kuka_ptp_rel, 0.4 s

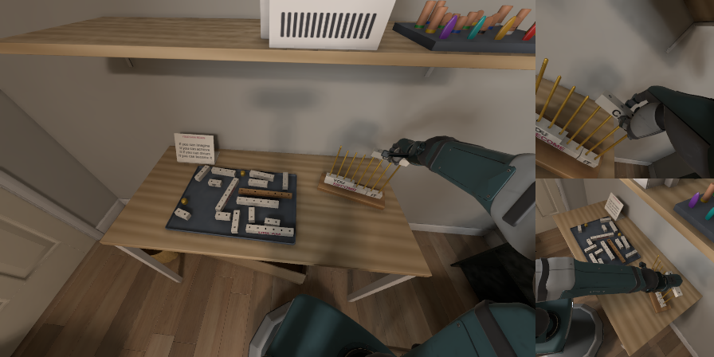R joints -11 10 107 13 4, 634 131 999, 22 9 -97, 96 13 23, 0, tips 19 57 116, 22 91 126, 5 31 95. Torso joints 487. Base. Head 35 49. Camera 4 218 1437, 54 38 -75, 58 -81 0

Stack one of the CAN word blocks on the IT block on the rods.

PTP_REL {A1 -0.02, A2 0.53, A3 0.72, A4 -1.25, A5 0.02}
